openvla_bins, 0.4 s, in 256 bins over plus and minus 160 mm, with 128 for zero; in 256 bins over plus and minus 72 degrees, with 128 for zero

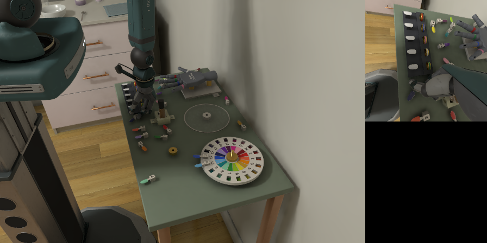R -155 -16 1117, -31 94 13, 44 2 90, 0, tips 55 44 116, 21 47 121, 6 33 82. Base. Camera 1517, -2 -77 -64

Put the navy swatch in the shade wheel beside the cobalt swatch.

127 129 130 128 128 128 0 126 129 129 128 127 128 128 128 128 128 128 128
